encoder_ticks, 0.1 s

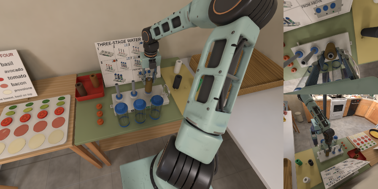R joints 44 42 48 102 -37 54 21, 518 -74 149, -1 0 -100, -1 -100 0, 44. Torso joints 385. Base. Head -15 52. Camera -7 115 714, 60 -16 -78, -26 -96 0
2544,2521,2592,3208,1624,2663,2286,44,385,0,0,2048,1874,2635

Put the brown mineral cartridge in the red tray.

2551,2518,2603,3206,1624,2672,2287,33,385,0,0,2048,1875,2634
